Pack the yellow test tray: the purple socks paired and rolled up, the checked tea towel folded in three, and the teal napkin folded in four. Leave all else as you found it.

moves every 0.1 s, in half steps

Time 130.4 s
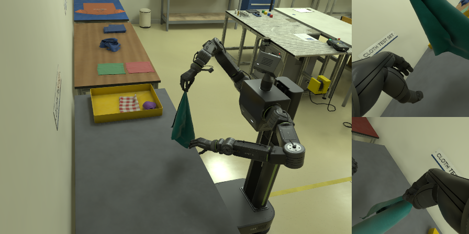C534 R525690601490599491426486434000t512540602i518538604m504543606r489539602l477540592e570660692 L542749547456587523577550459046t513490604i517432605m503432605r489431602l477429592e645709497

hold
L500496504
R502498504
R502498504
L502498504
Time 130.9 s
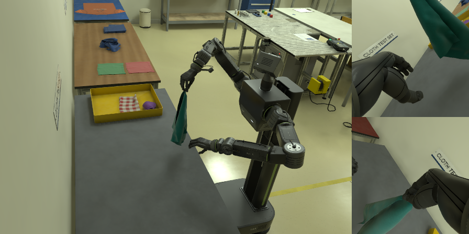C534 R525690601490599491426486434000t512540602i518538604m504543606r489539602l477540592e570660693 L541749547456587523577550459046t513490604i517432605m503432605r489431602l477429592e645709497

hold
hold
hold
hold
hold
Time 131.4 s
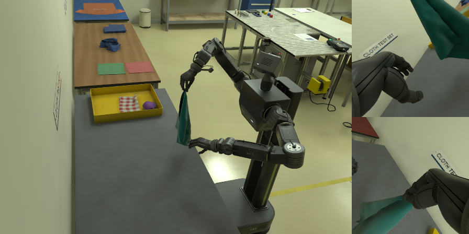C534 R525690601490599491426486434000t512540602i518538604m504543606r489539602l477540592e570660693 L541749547456587523577550459046t513490604i517432605m503432605r489431602l477429592e645709497

hold
hold
hold
hold
hold
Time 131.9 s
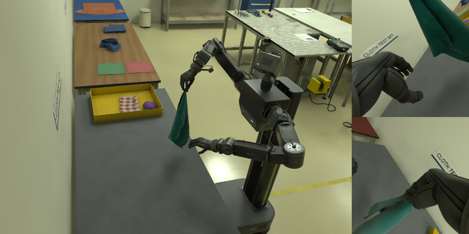C534 R525690601490599491426486434000t512540602i518538604m504543606r489539602l477540592e570660693 L541749547456587523577550459046t513490604i517432605m503432605r489431602l477429592e645709497

hold
hold
hold
hold
hold
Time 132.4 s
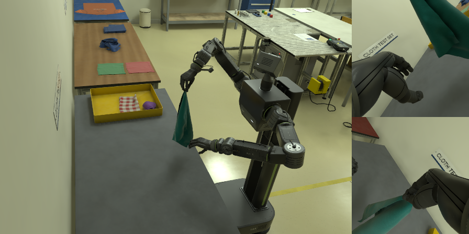C534 R525690601490599491426486434000t512540602i518538604m504543606r489539602l477540592e570660693 L541749547456587523577550459046t513490604i517432605m503432605r489431602l477429592e645709497

hold
hold
hold
hold
hold
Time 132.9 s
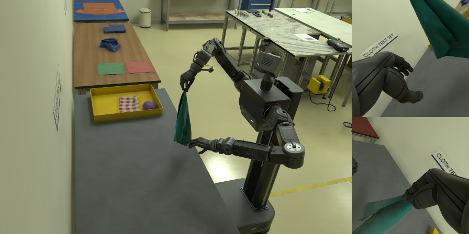C534 R525690601490599491426486434000t512540602i518538604m504543606r489539602l477540592e570660693 L541749547456587523577550459046t513490604i517432605m503432605r489431602l477429592e645709497

hold
hold
hold
hold
hold
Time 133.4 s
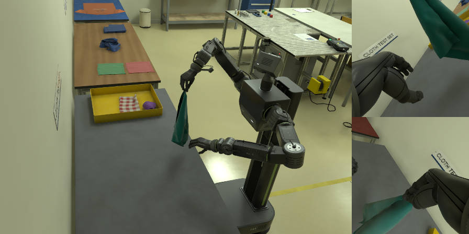C534 R525690601490599491426486434000t512540602i518538604m504543606r489539602l477540592e570660693 L541749547456587523577550459046t513490604i517432605m503432605r489431602l477429592e645709497

hold
hold
hold
hold
hold
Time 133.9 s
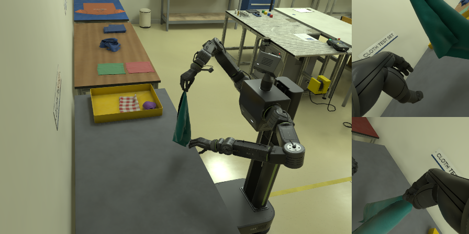C534 R525690601490599491426486434000t512540602i518538604m504543606r489539602l477540592e570660693 L541749547456587523577550459046t513490604i517432605m503432605r489431602l477429592e645709497

hold
hold
hold
hold
hold
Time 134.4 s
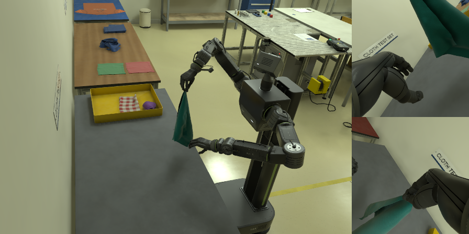C534 R525690601490599491426486434000t512540602i518538604m504543606r489539602l477540592e570660693 L541749547456587523577550459046t513490604i517432605m503432605r489431602l477429592e645709497

hold
hold
hold
hold
hold
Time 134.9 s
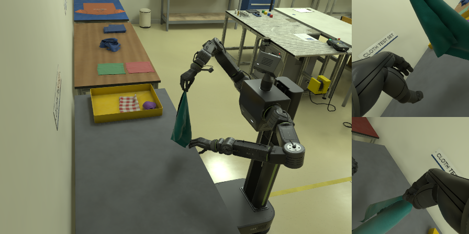C534 R525690601490599491426486434000t512540602i518538604m504543606r489539602l477540592e570660693 L541749547456587523577550459046t513490604i517432605m503432605r489431602l477429592e645709497

hold
hold
hold
hold
hold
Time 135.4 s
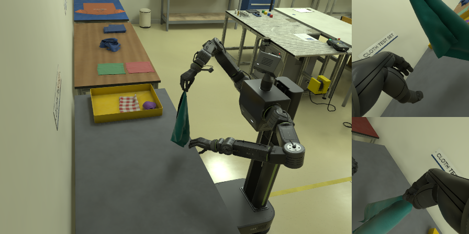C534 R525690601490599491426486434000t512540602i518538604m504543606r489539602l477540592e570660693 L541749547456587523577550459046t513490604i517432605m503432605r489431602l477429592e645709497

hold
hold
hold
hold
hold
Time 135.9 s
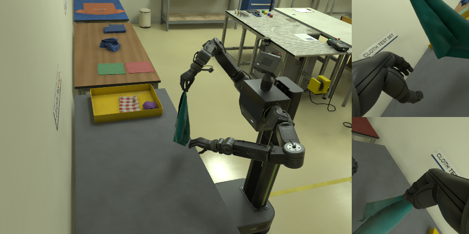C534 R525690601490599491426486434000t512540602i518538604m504543606r489539602l477540592e570660693 L541749547456587523577550459046t513490604i517432605m503432605r489431602l477429592e645709497

hold
hold
hold
hold
hold
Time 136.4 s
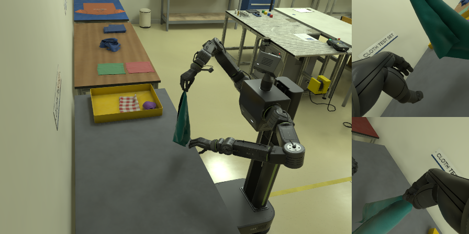C534 R525690601490599491426486434000t512540602i518538604m504543606r489539602l477540592e570660693 L541749547456587523577550459046t513490604i517432605m503432605r489431602l477429592e645709497

hold
hold
hold
hold
hold
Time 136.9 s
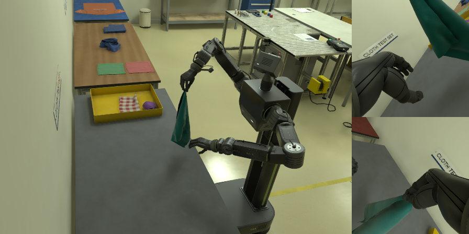C534 R525690601490599491426486434000t512540602i518538604m504543606r489539602l477540592e570660693 L541749547456587523577550459046t513490604i517432605m503432605r489431602l477429592e645709497

hold
hold
hold
hold
hold
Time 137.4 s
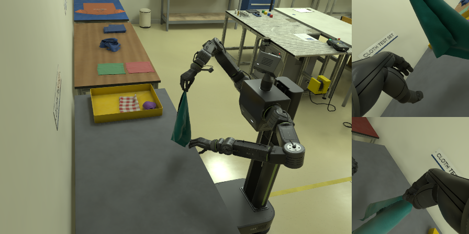C534 R525690601490599491426486434000t512540602i518538604m504543606r489539602l477540592e570660693 L541749547456587523577550459046t513490604i517432605m503432605r489431602l477429592e645709497

hold
hold
hold
hold
hold
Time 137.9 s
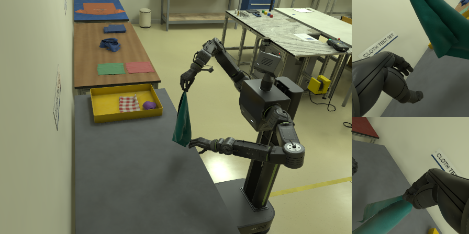C534 R525690601490599491426486434000t512540602i518538604m504543606r489539602l477540592e570660693 L541749547456587523577550459046t513490604i517432605m503432605r489431602l477429592e645709497

hold
hold
hold
hold
hold
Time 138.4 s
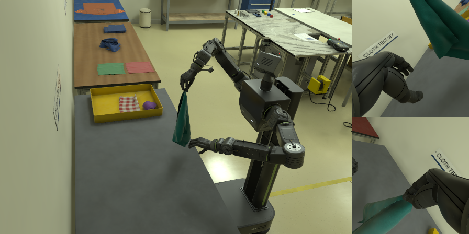C534 R525690601490599491426486434000t512540602i518538604m504543606r489539602l477540592e570660693 L541749547456587523577550459046t513490604i517432605m503432605r489431602l477429592e645709497

hold
hold
hold
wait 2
L501500513494504492500
L500500526488506483500
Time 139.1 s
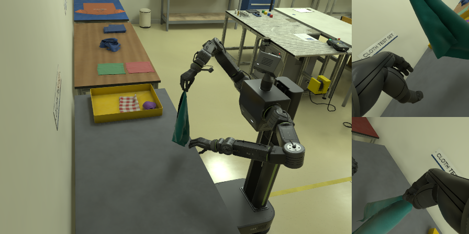C534 R525690601490599491426486434000t512540602i518538604m504543606r489539602l477540592e570660693 L541749547457587523577549459046t513490604i517432605m503432605r489431602l477429592e645708497

L502502549484508472500
L501506569485506465500
L504510585495500469500
L505512592512492477500
L507514588534480492500
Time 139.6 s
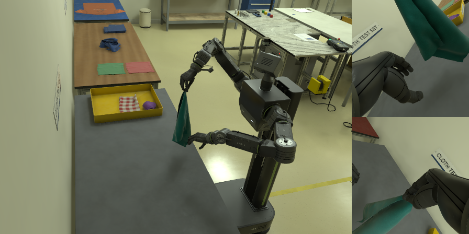C534 R525690601490599491426486434000t512540602i518538604m504543606r489539602l477540592e570660693 L542751560475595519584531455046t513490604i517432605m503432605r489431602l477429592e633704500

L511514580552470504500
L513514571565462514500
L513512560570458516500
L513512551573454517500
L510510544572450515500
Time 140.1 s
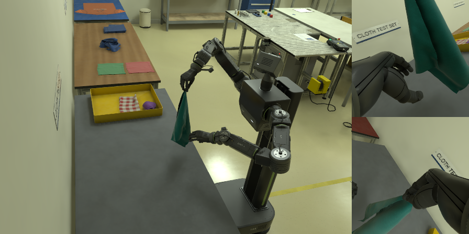C534 R525690601490599491426486434000t512540602i518538604m504543606r489539602l477540592e570660693 L543754575463580547588546491046t513490604i517432605m503432605r489431602l477429592e633722500

L510510539572448515500
L510508539571446513500t500499500r500502500l500501500e508634540
L510510537571446513500t500493500i500503500m500501500l500502500e501632554
L508510540568444512500t500497500i500502500m500502500l500501500
L508510540566442513500t500495500i500503500r500503500l500503500
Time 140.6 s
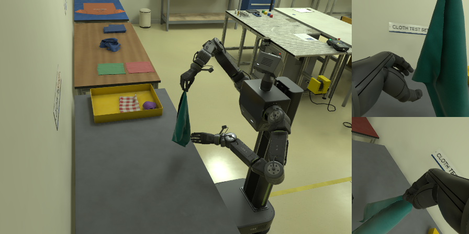C534 R525690601490599491426486434000t512540602i518538604m504543606r489539602l477540592e570660693 L544755583438550560578544544040t513486604i517433605m503432605r489433602l477431592e635748507

L511510541564438512500t501485498i500508499m500505499r500505500l500505500
L511510541561436511500t500498500i500504500m500504500l500503500
L512512543559436510500t500496500i500503500r500504500l500504500e506650671
L509510542556436509500t501488497i500508499m500505499e526644702
L508512540553440506500t500502500i500499500m500501500e544624723
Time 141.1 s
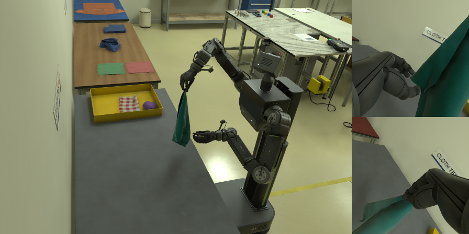C534 R525690601490599491426486434000t512540602i518538604m504543606r489539602l477540592e570660692 L545755591413522544548521585024t513476603i517441605m503438605r489439602l477437592e635777534

L507510532544448505500t499506501i500499500m500501500e545586701
L506510524532460504500i500497501m500500501e539552662
Le525526603
L502504506509488501500
hold
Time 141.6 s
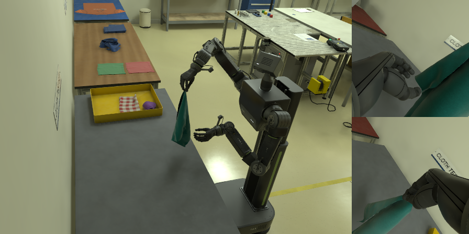C534 R525690602490599491426486434000t512540602i518538604m504543606r489539602l477540592e570660692 L545756595404512524524503597030t512482604i517440605m503439605r489439602l477437592e642789563

hold
hold
hold
hold
hold
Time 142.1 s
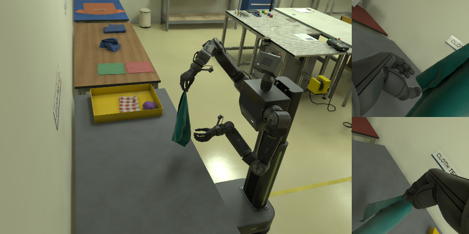C534 R525690602490599491426486434000t512540602i518538604m504543606r489539602l477540592e570660692 L545756595403512523523502597030t512482604i517440606m503439605r489439602l477437592e642789564

L502500499
hold
hold
L490504502e500502515
L476508504e496502532
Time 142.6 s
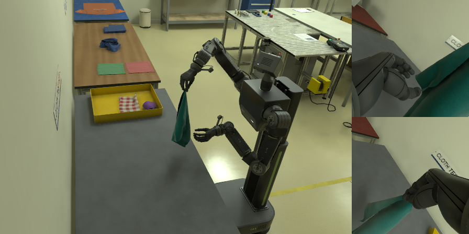C534 R525690601490599491426486434000t512540602i518538604m504543606r489539602l477540592e570660692 L544757595403512523523502597030t512482604i517440606m503439605r489439602l477437592e642789565

L454512509
L440516513
L434516513500498500500
L435514515t500497500i500503500m500503500r500503500l500501500
L446510512t501492499i500505499m500502499l500503500
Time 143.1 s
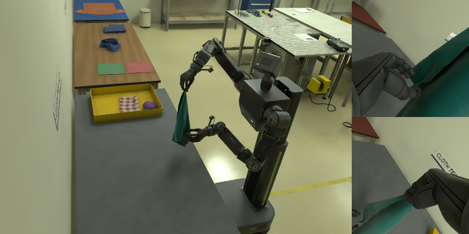C534 R525690602490599491426486434000t512540602i518538604m504543606r489539602l477540592e570660692 L532760597403512522522502597027t513480604i517441606m503441605r489441602l477438592e636789571

L459504511t500498500i500502500m500502500l500500499
L476502506t501492498i500505499m500503499l500502500
L488500503t500502500i500499500m500501500
hold
Lt499502501i500500501m500502500r500503500l500502500
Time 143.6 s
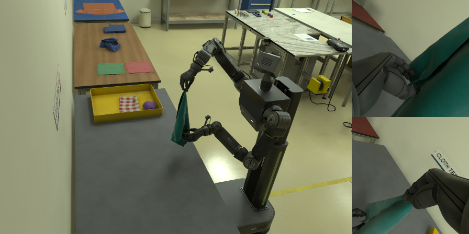C534 R525690602490599491426486434000t512540602i518538604m504543606r489539602l477540592e570660692 L527761598403512522522502597022t513478604i517443605m503443605r489442602l477440592e632788573

Lt500495499i500503499m500501500r500506500l500506500
Lt502481494i500511497m500504499
Lt504469486i500517494m500508497r500504500l500505500
Lt503474487i499515495m500508497
Lt499510504i500495502m500498501r500499500l500499500
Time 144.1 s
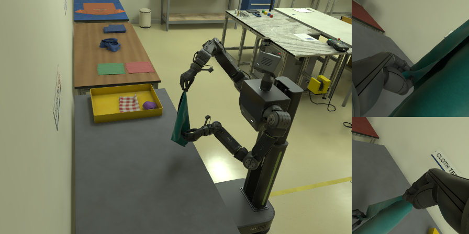C534 R525690602490599491426486434000t512540602i518538604m504543606r489539602l477540592e570660693 L527761598403512522523502597000t514457597i517451604m503451602r489449602l477447592e631788573

Lt500504504i500503500m500499502r500503500l500503500
Lt501500502i500506498m500501501
Lt499512503i500496501m500498501r500499500l500501500
Lt499515503i500493501m500496501r500495500l500495500
Lt499515503
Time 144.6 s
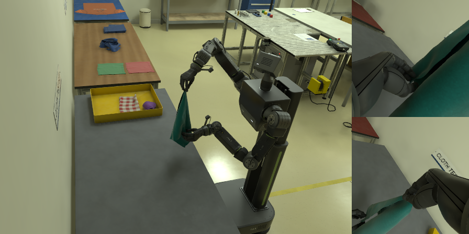C534 R525690602490599491426486434000t512540602i518538604m504543606r489539602l477540592e570660692 L527761598403512522523502597015t513474604i518447605m503446605r489447602l477446592e631788573

Lt500506502
Lt500501500
Lt500498500
Li500501500
hold
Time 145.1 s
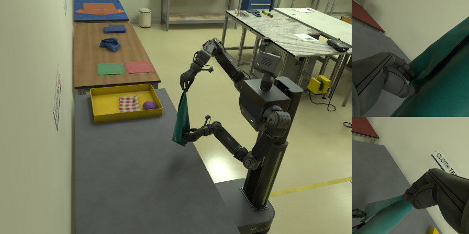C534 R525690602490599491426486434000t512540602i518538604m504543606r489539602l477540592e570660692 L527761598403512522523502597018t512476605i518445605m503445605r489445602l477444592e631788573

hold
hold
hold
hold
hold
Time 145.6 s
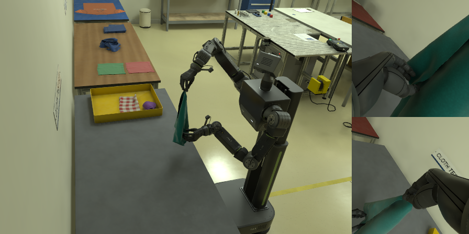C534 R525690602490599491426486434000t512540602i518538604m504543606r489539602l477540592e570660692 L527761598403512522523502597018t512476605i518446605m503445605r489445602l477444592e631788573

hold
hold
hold
hold
hold
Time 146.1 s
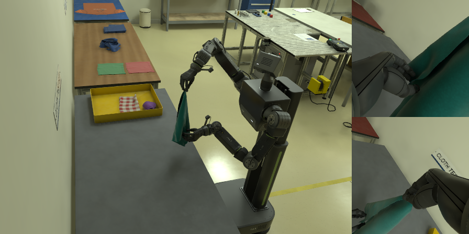C534 R525690602490599491426486434000t512540602i518538604m504543606r489539602l477540592e570660692 L527761598403512522523502597018t512476605i518446605m503445605r489445602l477444592e631788573

hold
hold
hold
hold
hold
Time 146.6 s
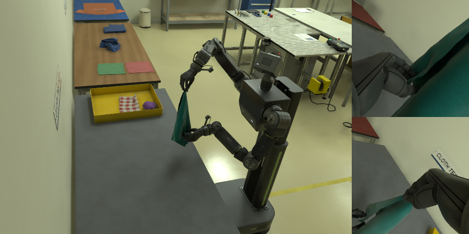C534 R525690602490599491426486434000t512540602i518538604m504543606r489539602l477540592e570660692 L527761598403512522523502597018t512476605i518446605m503445605r489445602l477444592e631788573

hold
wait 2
Lt500495500i500503500m500504500r500505500l500505500
Li500504500m500505500l500506500
Lt500495500m500505500r500506500l500506500
Lt500495500i500504500m500505500r500506500l500506500
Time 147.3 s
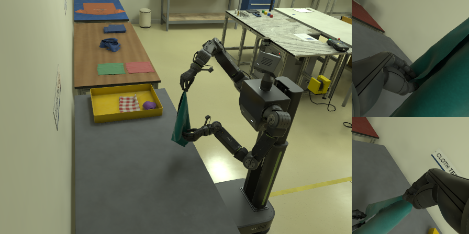C534 R525690602490599491426486434000t512540602i518538604m504543606r489539602l477540592e570660692 L527761598403512522523502597008t513471605i518449605m503450605r489451602l477450592e631788573

Lt500495500i500504500m500505500r500506500l500506500
Lt500495500i500504500m500505500r500506500l500505499
Lt500495500i500504500m500505500r500506500l500506499
Lt500494500i500504500m500505500r500506500l500505500
Lt500494500i500505500m500505500l500504500
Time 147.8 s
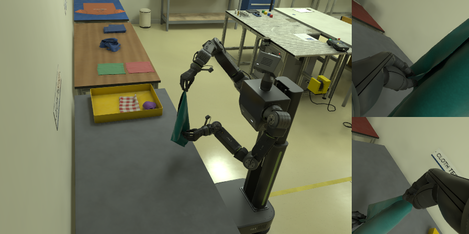C534 R525690602490599491426486434000t512540602i518538604m504543606r489539602l477540592e570660692 L527761598403512522523502597000t513465606i518454606m503457606r489461603l477459592e631788573

Lt500494499i500506499m500506499
Li500507498
Lt500489497i499505498m501503498
Lt502475490i498512495m501506496
Lt504463481i498518491m501510494
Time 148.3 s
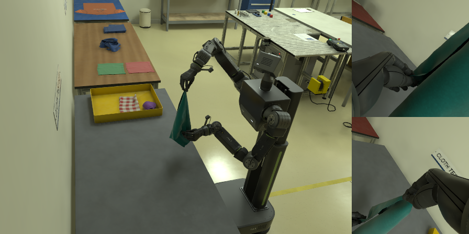C534 R525690602490599491426486434000t512540602i518538604m504543606r489539602l477540592e570660692 L527761598403512522523502597000t513463605i517455606m503459606r489462603l477460592e631788573

Lt506459476i498522489m501512493
hold
hold
hold
Lm500510494
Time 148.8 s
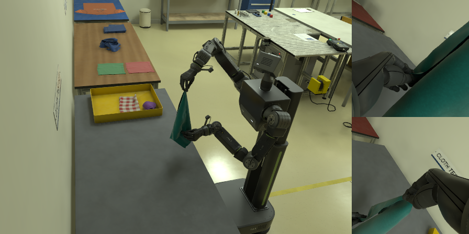C534 R525690602490599491426486434000t512540602i518538604m504543606r489539602l477540592e570660692 L527761598403512522523502597000t514458604i519453607m504462604r489462603l477460592e631788573

Lt505465478
hold
hold
hold
hold
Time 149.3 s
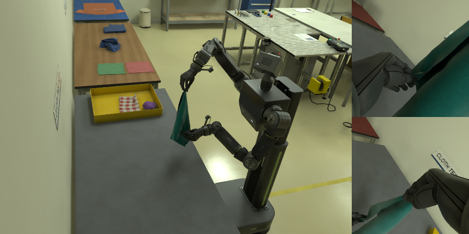C534 R525690602490599491426486434000t512540602i518538604m504543606r489539602l477540592e570660692 L527761598403512522523502597000t514458604i519453607m504463604r489462603l477460592e631788573

hold
hold
hold
hold
hold
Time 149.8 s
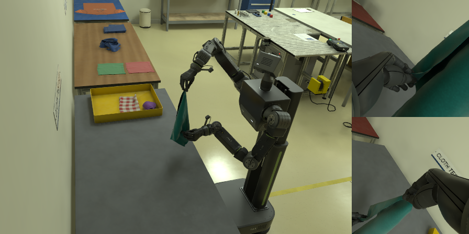C534 R525690602490599491426486434000t512540602i518538604m504543606r489539602l477540592e570660692 L527761598403512522523502597000t514458604i519453607m504463604r489462603l477460592e631788573

hold
hold
hold
hold
hold
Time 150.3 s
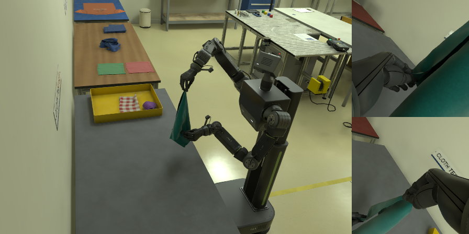C534 R525690602490599491426486434000t512540602i518538604m504543606r489539602l477540592e570660692 L527761598403512522523502597000t514458604i519453607m504463604r489462603l477460592e631788573

hold
hold
hold
hold
hold
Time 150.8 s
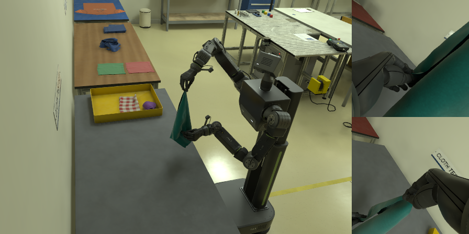C534 R525690602490599491426486434000t512540602i518538604m504543606r489539602l477540592e570660692 L527761598403512522523502597000t514458604i519453607m504463604r489462603l477460592e631788573

hold
hold
hold
hold
hold
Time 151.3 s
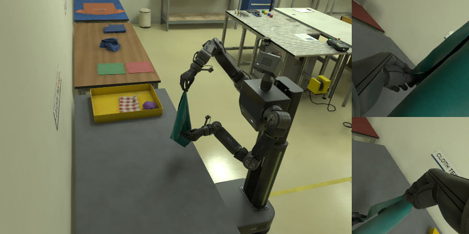C534 R525690602490599491426486434000t512540602i518538604m504543606r489539602l477540592e570660692 L527761598403512522523502597000t514458604i519453607m504463604r489462603l477460592e631788573

hold
hold
hold
hold
hold
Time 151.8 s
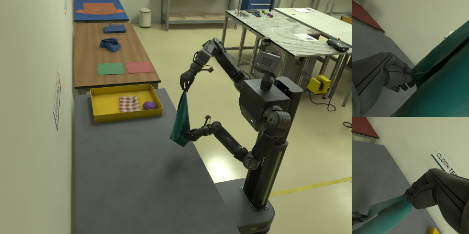C534 R525690602490599491426486434000t512540602i518538604m504543606r489539602l477540592e570660692 L527761598403512522523502597000t514458604i519453607m504463604r489462603l477460592e631788573

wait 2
R503500501 L505492496497504499500
R504502505502502499500 L507484491495508498500
R504508509501504497500 L509470481489516496500
R503510512502504495500 L511458476486524493500
R504514514502506495500 L513446470483530490500
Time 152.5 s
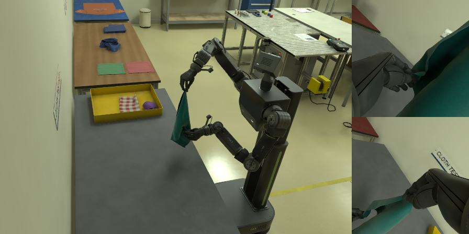C534 R525691603491599491425487435000t512540602i518538604m504543606r489539602l477540592e570661693 L528757596405515528530506595000t514458604i519453607m504463604r489462603l477460592e631787569

R503516516504506494500 L514442468480532489500
R503516518504506494500 L516442467477534488500e477474405
R504518520504506494500 L519444468477534488500e473466401
R507518521504506494500 L519448468475532487500
R509520520505506496500 L520452470474530485500
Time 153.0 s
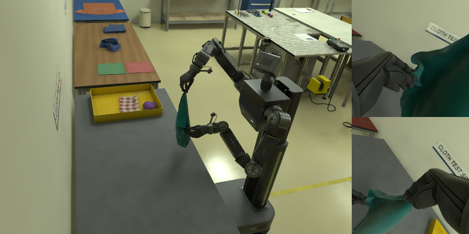C534 R526695606495600494422492438000t512540602i518538604m504543606r489539602l477540592e570662695 L531747590416529545551516585000t514457603i519452607m504465603r489462603l477460592e628783551

R509522520505506496500 L520456470471528484500
R509522522503506497500 L522460471471528482500
R511524521503508497500 L522462471471528482500
R512524523503508497500 L523462473472526480500
R512528523503508497500 L525462472472524480500t505468479e474430424
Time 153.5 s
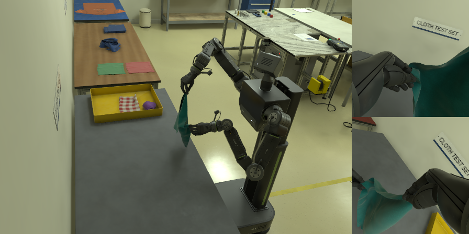C534 R527700611497600496419495441000t512540602i518538604m504543606r489539602l477540592e570662698 L535740585430548553568524570000t514456603i519452607m504465603r489462603l477460592e623773534

R513528525503508497500 L526462474471524478500e474418420
R515530524503508497500 L528464473471522478500e477400412
R516530526503508497500 L528464473470522476500e482376403
R517532525503508497500 L531464471471520473500e490360402
R518534527502508499500 L532464469471520473500e501354410
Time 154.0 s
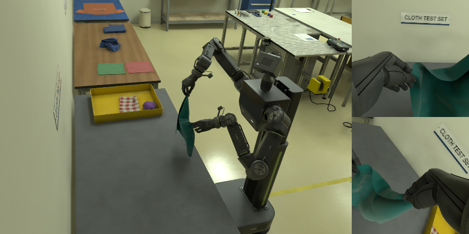C534 R530706616499600498416498446000t512541602i518538604m504543606r489539602l477540592e571663702 L541734579447568551581524553000t514455603i519451607m504464603r489462603l477460592e618752517

R522538530502510499500 L534462468474518470500e507358425
R523540534502510499500 L536462467476518469500e515366439
R526544535502510499500 L540460466478518468500e521376452
R527546536500512500500e511506526 L543460464481518467500e529390461
R529550538500512500500 L546460461486518467500e535404470
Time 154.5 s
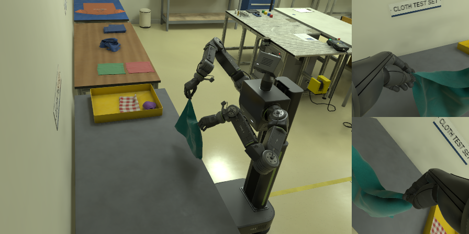C534 R534714622499600499412499452000t512541602i518538604m504543606r489539602l477540592e573665708 L549727572468585543591515539000t513455603i520450607m504464603r489462603l477460592e621726505

R529548538500512500500e505516531 L547462462490518467500e537418475
R527542532500510500500e497524528 L541468469494516472500e534436483
R522532525501508502500e492526523 L532476478497514477500e526454489
R513520516 L519484488e515472494
hold
